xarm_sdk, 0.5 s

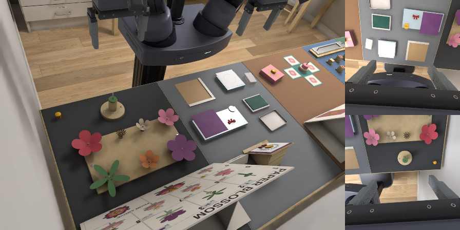R 304 -414 292, 0 0 -100, 0 -100 0, 110. L 377 -5 308, 0 0 -100, 0 -100 0, 110. Base. Camera 791 -629 677, -45 44 -77, 49 85 20
right.set_servo_cartesian([304.4, -413.7, 292.4, -179.9, 0.0, 0.0])
right.set_gripper_position(850)
left.set_servo_cartesian([376.5, -4.8, 308.0, -179.9, 0.0, 0.0])
left.set_gripper_position(850)
base.move(0.0, 0.0, 0.0)

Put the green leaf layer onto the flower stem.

right.set_servo_cartesian([305.5, -414.6, 291.7, -179.8, 0.2, 0.0])
left.set_servo_cartesian([377.7, -5.7, 307.7, -179.9, 0.2, 0.0])
base.move(56.5, -36.8, -1.8)
